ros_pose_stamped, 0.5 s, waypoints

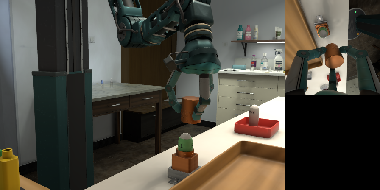R 456 -268 146, -13 18 -98, -57 79 22, 40, tips 0 -28 152, 25 15 152, -24 14 152. Base. Camera 610 -915 274, -39 91 -15, 92 40 1
pose: {position: {x: 0.4557, y: -0.2684, z: 0.1457}, orientation: {x: 0.307, y: -0.945, z: -0.106, w: 0.034}}
gripper: {position: 0.0400}
thumb: {thumb_x: 0.0000, thumb_y: -0.0281, thumb_z: 0.1522}
index: {index_x: 0.0254, index_y: 0.0147, index_z: 0.1517}
middle: {middle_x: -0.0238, middle_y: 0.0137, middle_z: 0.1520}
base: {forward: 0.0000, left: 0.0000, turn_left: 0.000}

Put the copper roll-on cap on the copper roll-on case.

pose: {position: {x: 0.4581, y: -0.3186, z: 0.1092}, orientation: {x: 0.307, y: -0.945, z: -0.107, w: 0.035}}
gripper: {position: 0.0253}
thumb: {thumb_x: 0.0000, thumb_y: -0.0113, thumb_z: 0.1456}
index: {index_x: 0.0044, index_y: 0.0022, index_z: 0.1422}
middle: {middle_x: -0.0029, middle_y: 0.0014, middle_z: 0.1416}
